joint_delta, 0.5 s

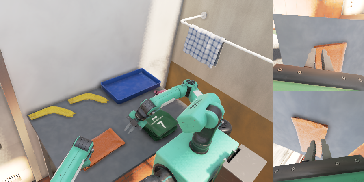R joints 86 34 -86 125 -108 68 -17, 482 2 112, 25 43 -87, -89 -25 -38, 16. L joints 112 76 -112 133 -99 78 -42, 458 340 108, 26 0 -97, 95 -17 25, 16. Torso joints 536. Base. Camera -154 619 1100, 55 -57 -61, -66 -74 9

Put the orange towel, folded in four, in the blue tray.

R520452488449542519389544 L501500501495506505484500
